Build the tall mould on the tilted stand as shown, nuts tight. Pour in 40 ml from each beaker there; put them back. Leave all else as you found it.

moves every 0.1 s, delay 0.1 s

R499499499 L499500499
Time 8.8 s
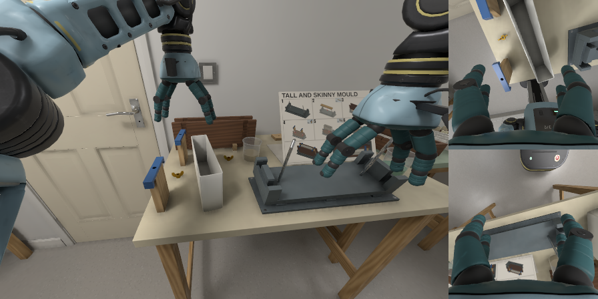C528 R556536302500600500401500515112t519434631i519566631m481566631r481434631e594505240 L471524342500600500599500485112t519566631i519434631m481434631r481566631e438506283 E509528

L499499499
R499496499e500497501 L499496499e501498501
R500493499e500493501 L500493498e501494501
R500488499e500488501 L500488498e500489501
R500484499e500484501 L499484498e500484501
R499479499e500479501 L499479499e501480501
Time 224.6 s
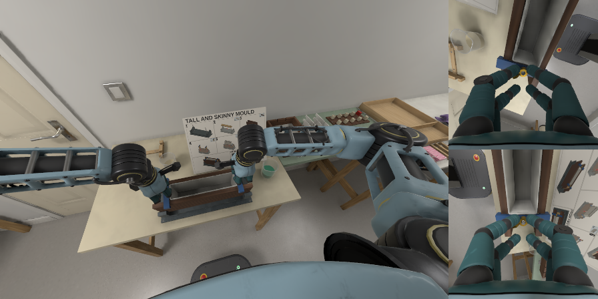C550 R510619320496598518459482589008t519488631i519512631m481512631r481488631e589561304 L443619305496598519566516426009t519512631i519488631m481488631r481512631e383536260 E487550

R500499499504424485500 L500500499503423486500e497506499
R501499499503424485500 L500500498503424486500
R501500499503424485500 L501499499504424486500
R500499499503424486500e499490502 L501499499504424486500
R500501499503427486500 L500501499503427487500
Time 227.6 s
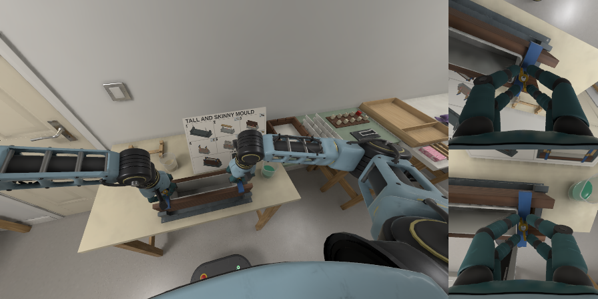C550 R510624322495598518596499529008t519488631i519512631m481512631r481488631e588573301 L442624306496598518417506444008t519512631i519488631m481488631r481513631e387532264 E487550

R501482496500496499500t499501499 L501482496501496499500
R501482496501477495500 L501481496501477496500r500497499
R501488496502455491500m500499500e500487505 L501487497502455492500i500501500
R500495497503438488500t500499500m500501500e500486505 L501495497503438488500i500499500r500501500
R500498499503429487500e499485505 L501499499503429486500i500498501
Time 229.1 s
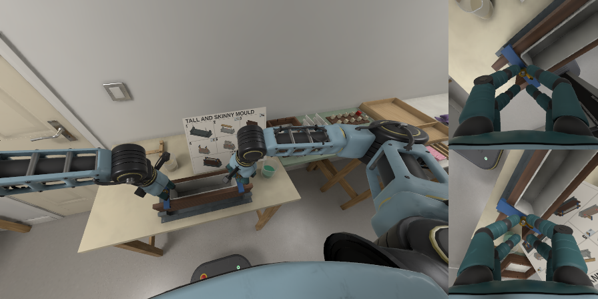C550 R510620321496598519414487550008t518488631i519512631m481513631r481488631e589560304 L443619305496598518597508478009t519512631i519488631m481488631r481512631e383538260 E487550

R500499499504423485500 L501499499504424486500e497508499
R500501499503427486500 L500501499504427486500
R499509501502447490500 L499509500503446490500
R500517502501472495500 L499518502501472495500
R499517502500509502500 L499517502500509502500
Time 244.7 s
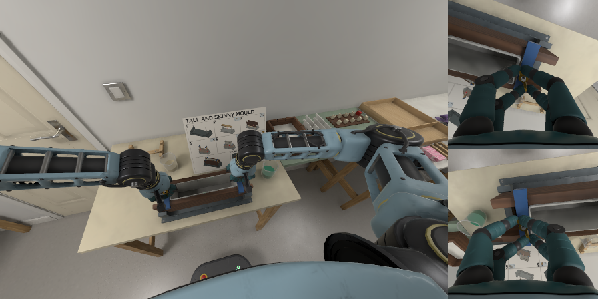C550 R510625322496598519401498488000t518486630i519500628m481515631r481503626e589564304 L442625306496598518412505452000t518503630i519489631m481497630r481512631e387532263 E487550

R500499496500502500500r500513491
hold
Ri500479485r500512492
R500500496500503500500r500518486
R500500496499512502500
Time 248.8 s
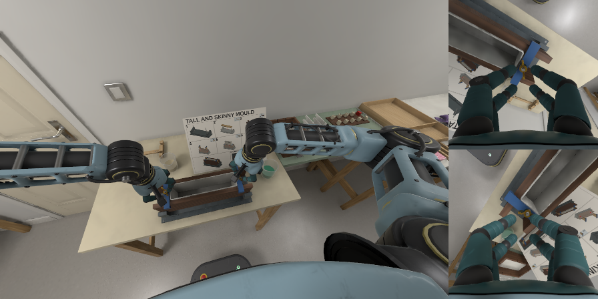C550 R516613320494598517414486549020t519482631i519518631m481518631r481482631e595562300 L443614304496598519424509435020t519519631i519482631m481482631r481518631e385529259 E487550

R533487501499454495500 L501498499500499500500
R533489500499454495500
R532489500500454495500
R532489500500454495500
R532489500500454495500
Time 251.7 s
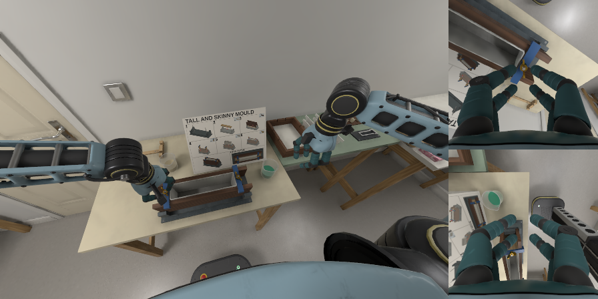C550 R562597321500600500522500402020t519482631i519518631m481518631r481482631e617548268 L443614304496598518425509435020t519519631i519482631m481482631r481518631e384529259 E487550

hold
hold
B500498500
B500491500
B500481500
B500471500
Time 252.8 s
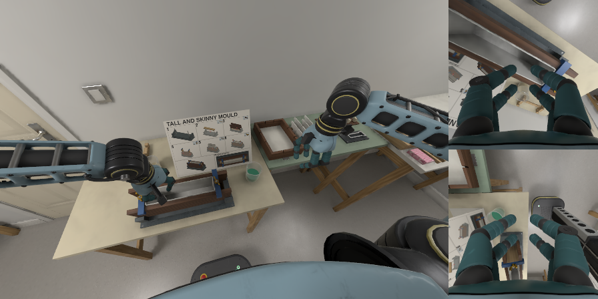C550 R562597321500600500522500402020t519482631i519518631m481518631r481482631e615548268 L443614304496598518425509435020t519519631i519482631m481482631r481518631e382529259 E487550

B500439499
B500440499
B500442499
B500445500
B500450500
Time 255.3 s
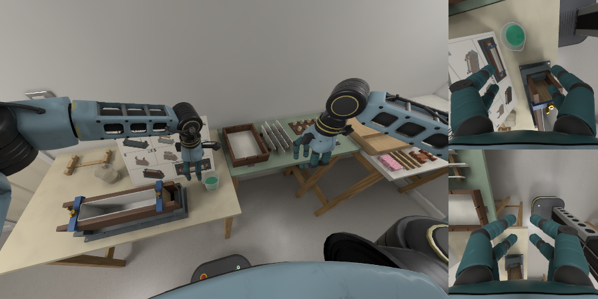C550 R562597321500600500522500402020t519482631i519518631m481518631r481482631e617548268 L471614329496600503509503400085t519550631i519450631m481450631r481551631e413533283 E487550

L531545526498470496500
L519563515500481497500
L509570507
L502564501
L499552499
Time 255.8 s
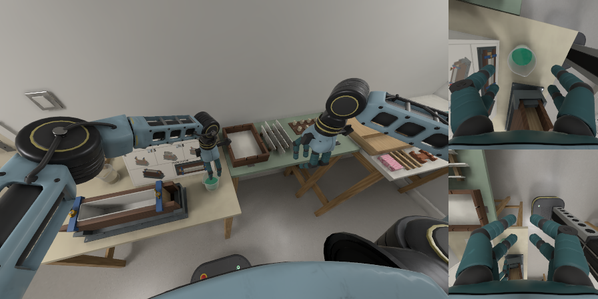C550 R562597321500600500522500402020t519482631i519518631m481518631r481482631e617548268 L481633337499600498541499409085t519551631i519449631m481449631r481551631e429548288 E487550

L498534498
hold
hold
L499502499
hold
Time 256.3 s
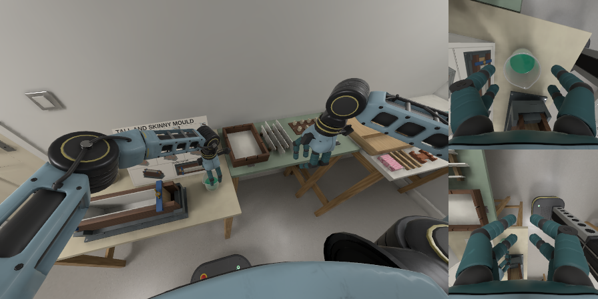C550 R562597321500600500522500402020t519482631i519518631m481518631r481482631e617548268 L481644337500600500542500409085t519551631i519449631m481449631r481551631e432556289 E487550

hold
L498503499500494500500
L497507499500488500500
L496511500500483500500
L495515500500481500500
L496520499500485500500
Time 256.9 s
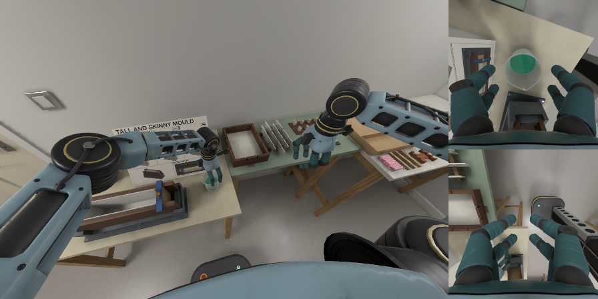C550 R562597321500600500522500402020t519482631i519518631m481518631r481482631e617548268 L481646337500600500550500413085t519551631i519449631m481449631r481551631e432557288 E487550

L497525499501490500500
L498527499
L499527499
L499524498
L499520498
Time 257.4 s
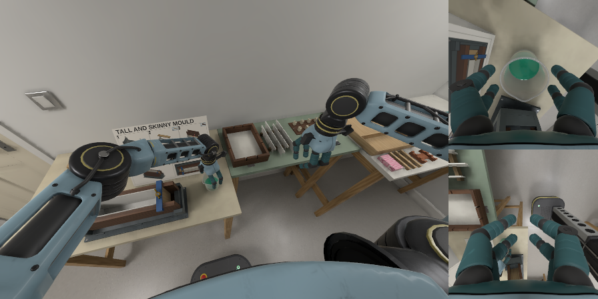C550 R562597321500600500522500402020t519482631i519518631m481518631r481482631e617548268 L480656338500600500562500421085t519551631i519449631m481449631r481551631e436565287 E487550

L499513498
hold
hold
hold
hold
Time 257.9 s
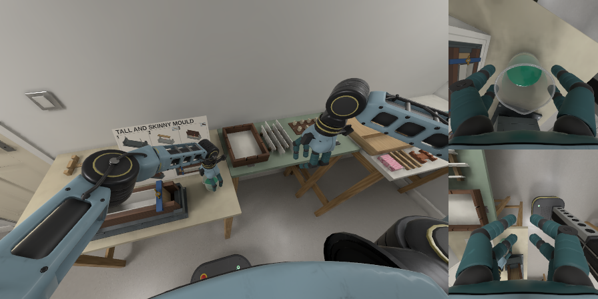C550 R562597321500600500522500402020t519482631i519518631m481518631r481482631e617548268 L480661337500600500561500421085t519551631i519449631m481449631r481551631e437567287 E487550

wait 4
L498499499
hold
hold
hold
Lt500496499i500506500m500504499r500495500
hold
Lt500496500m500504500r500495500
Lt500494500i500506500m500505500r500495500
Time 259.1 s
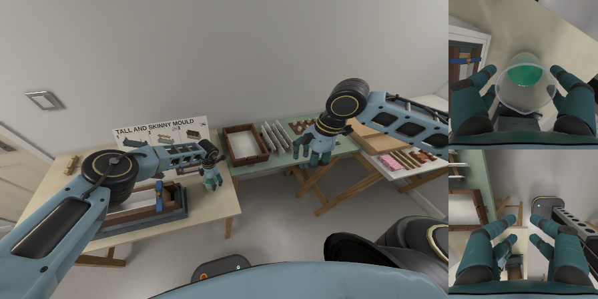C550 R562597321500600500522500402020t519482631i519518631m481518631r481482631e617548268 L480661338500600500561500421079t519548631i519453631m481452631r481548631e437567287 E487550

Lt500494500i500506500m500506500r500495500
Lt500495500r500495500
Lt500495500i500505500m500505500r500495500
Lt500495500i500505500m500505500r500495500
Lt500495500i500505500m500505500r500495500
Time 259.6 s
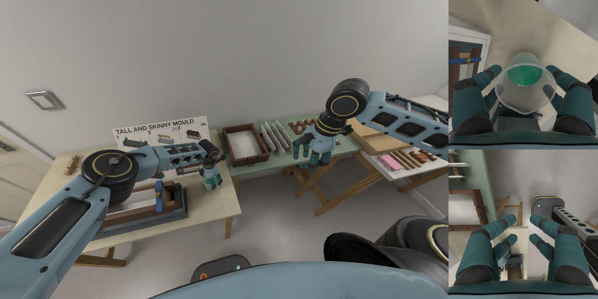C550 R562597321500600500522500402020t519482631i519518631m481518631r481482631e617548268 L480661338500600500561500421064t519540631i519460631m481459631r481541631e437567287 E487550

Lt500495500i500505500m500505500r500495500
Lt500500501i500501500m500505500r500495500
Lt500499500i500501500m500501500r500499500
Lt500495500i500508500m500507500r500493500
Lt500490498i500515498m500514498r500486498
Lt500488498i500519497m500518497r500482497
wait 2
L500494498
L500489498
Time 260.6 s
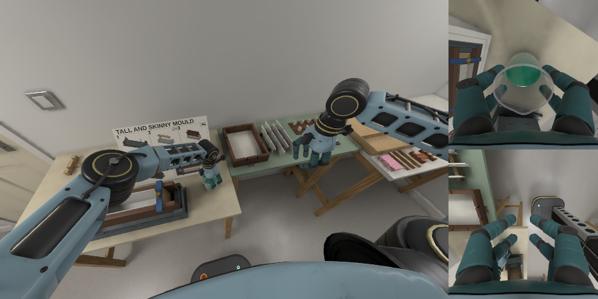C550 R562597321500600500522500402020t519482631i519518631m481518631r481482631e617548268 L480661337500600500561500421055t519536631i519464631m481464631r481536631e436567287 E487550

L499483498
L499478499e494483503
L499476499e496482504
L499476499
L499482498
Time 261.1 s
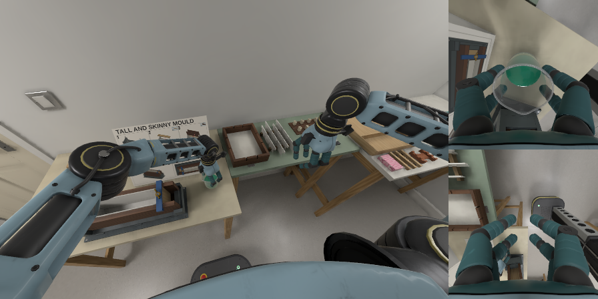C550 R562597321500600500522500402020t519482631i519518631m481518631r481482631e617548268 L480653338500600501561501421055t519536631i519464631m481464631r481536631e434561288 E487550

L499489498
hold
hold
hold
hold
L500487498
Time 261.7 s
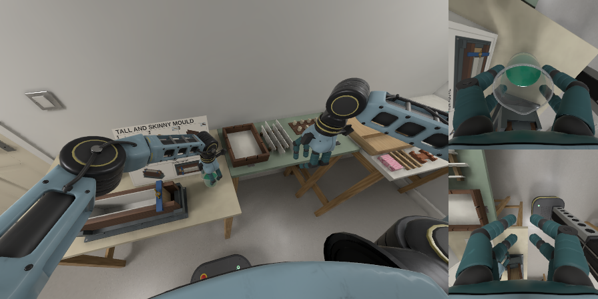C550 R562597321500600500522500402020t519482631i519518631m481518631r481482631e617548268 L480651337500600500561500421055t519536631i519464631m481464631r481536631e433559288 E487550

L499474498
L499457499
L499445499
L499437498
L499432498
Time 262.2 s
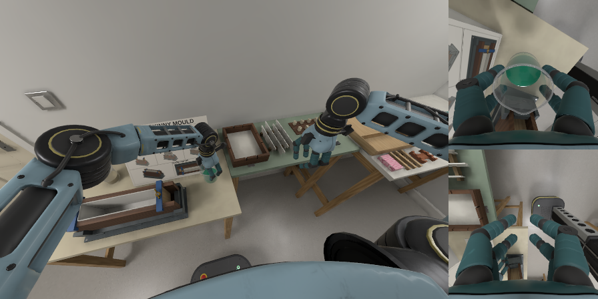C550 R562597321500600500522500402020t519482631i519518631m481518631r481482631e617548268 L480636337500600501562501421055t519536631i519464631m481464631r481536631e429549288 E487550

L499431498
L499430498499499500500
L495431497
L488434494499497500500e486465490
L473445488499494500500
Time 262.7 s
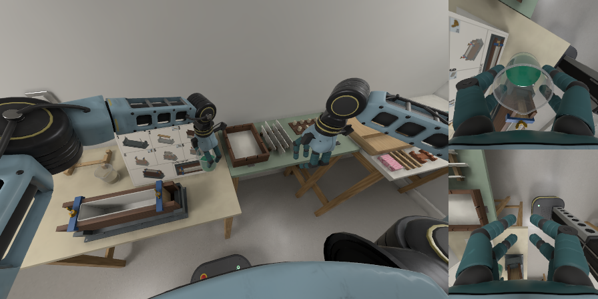C550 R562597321500600500522500402020t519482631i519518631m481518631r481482631e617548268 L479612337500600501562500422055t519536631i519464631m481464631r481536631e425538287 E487550

L459458482499491500500
L446474477499488500500
L439486474499486500500
L436494473499485500500
L435497472499485501500e450493467
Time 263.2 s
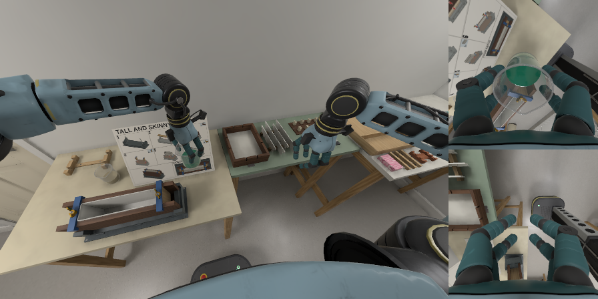C550 R562597321500600500522500402020t519482631i519518631m481518631r481482631e617548268 L463599331500600500572500430055t519536631i519464631m481464631r481536631e410528280 E487550

L436499472499485501500e453494464
L436499472499485501500e455496461
L436499472499485500500e457500459
L435499472500485500500e459503456
L435500472500486500500e462506454
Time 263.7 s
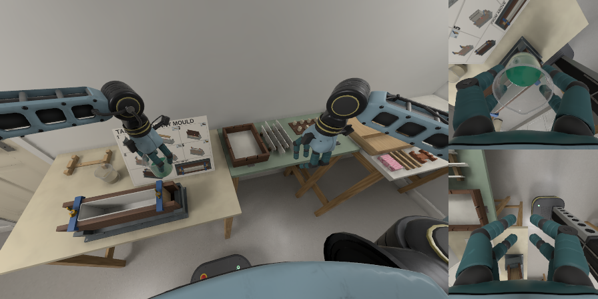C550 R562597321500600500522500402020t519482631i519518631m481518631r481482631e617548268 L438598321500600500584500446055t519536631i519464631m481464631r481536631e391526266 E487550

L435500472499485501500
L435500472499485501500
L438503473499486501500
L448516477500488501500e476525462
L460529482501491500500
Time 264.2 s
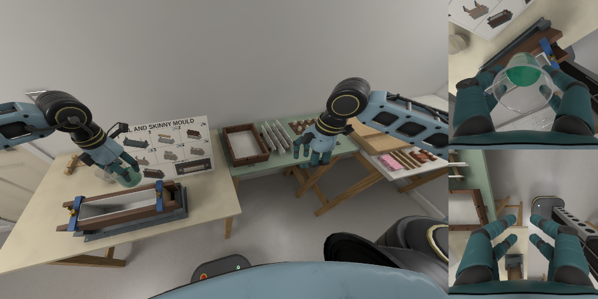C550 R562597321500600500522500402020t519482631i519518631m481518631r481482631e618548268 L412599310500600501593500464055t519536631i519464631m481464631r481536631e375531244 E487550

L475532489507494498500
L487526495514497496500
L496515498520499494500e487526461
L499507499523500493500
L500502498524500493500
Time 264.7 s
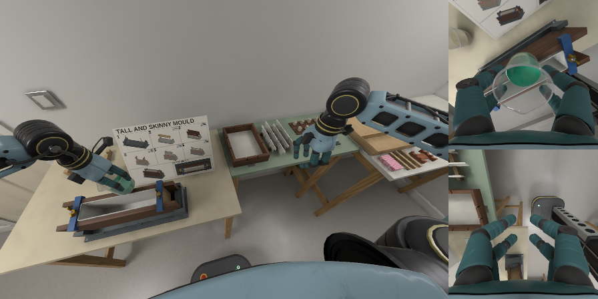C550 R562597321500600500522500402020t519482631i519518631m481518631r481482631e618548268 L406609309504599515595501469055t519536631i519464631m481464631r481536631e371539234 E487550

L500500498524500493500
L500500498524500493500
L500501498524500492500
L500502498524500493500
L500502497523500493500
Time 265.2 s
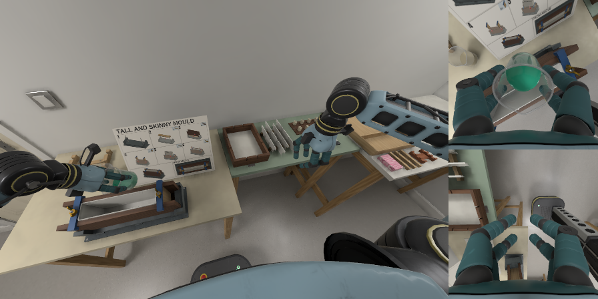C550 R562597321500600500522500402020t519482631i519518631m481518631r481482631e618548269 L406609310514587548595501469055t519536631i519464631m481464631r481536631e369550213 E487550

L501501497517500495500
L501500497
hold
hold
hold
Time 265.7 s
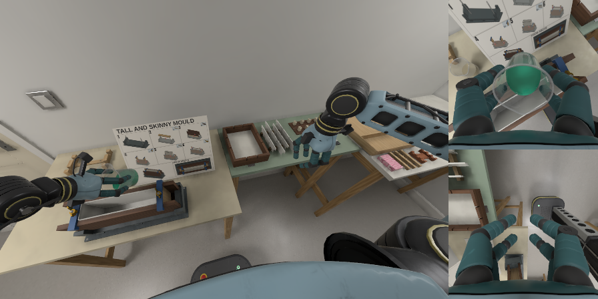C550 R562597321500600500522500402020t519482631i519518631m481518631r481482631e618549269 L406610310518578560595502470055t519536631i519464631m481464631r481536631e370554206 E487550

hold
hold
hold
hold
L501499499
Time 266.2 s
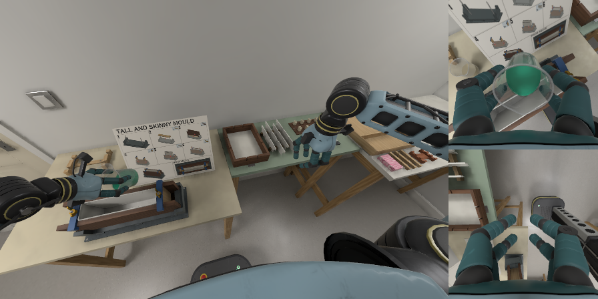C550 R562597321500600500522500402020t519482631i519518631m481518631r481482631e618548269 L407610309518578560595502470055t519536631i519464631m481464631r481536631e370554206 E487550

hold
hold
hold
hold
hold
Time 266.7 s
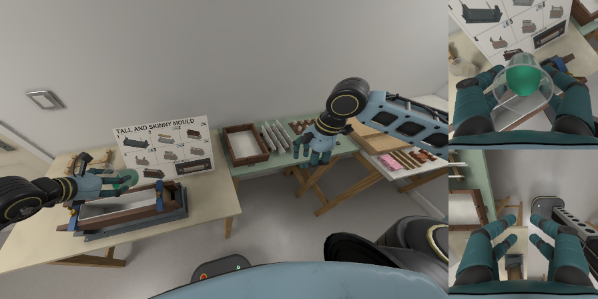C550 R562597321500600500522500402020t519482631i519518631m481518631r481482631e618548269 L407610309518578560595502470055t519536631i519464631m481464631r481536631e370554206 E487550

E502500
E517500
E546500
E581501
E612502
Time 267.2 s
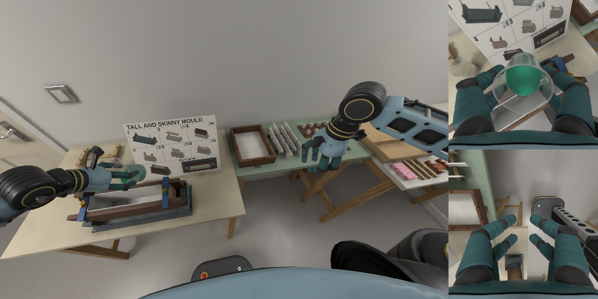C550 R575597310500600500507500400020t519482631i519518631m481518631r481482631e622548251 L419609322526578557590502456055t519536631i519464631m481464631r481536631e368554224 E495550

E631502
E636502
E624502
E599501
E563501
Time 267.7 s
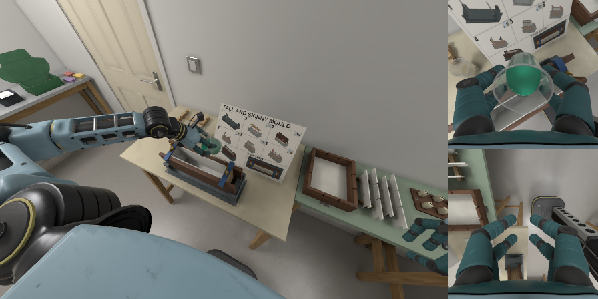C551 R606597251500600500449500414020t519482631i519518631m481518631r481482631e611548175 L485609349554578531549502413055t519536631i519464631m481464631r481536631e388554298 E530551

hold
hold
hold
hold
hold
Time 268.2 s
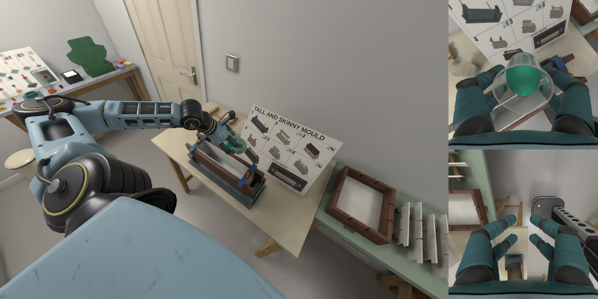C551 R608597233500600500436500423020t519482631i519518631m481518631r481482631e601548157 L505609349558578522534502406055t519536631i519464631m481464631r481536631e400554315 E539551

hold
hold
hold
hold
hold
